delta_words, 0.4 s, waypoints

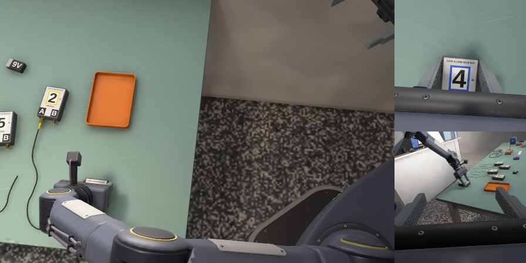R 305 685 484, -89 7 -45, -45 10 89, 110. L -244 955 215, 5 91 42, 99 0 -12, 54. Camera 975, 0 94 34, 100 0 0

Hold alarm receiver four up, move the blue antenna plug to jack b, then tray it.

R right 0 tipaway 0 L up 15 away 1 close 10
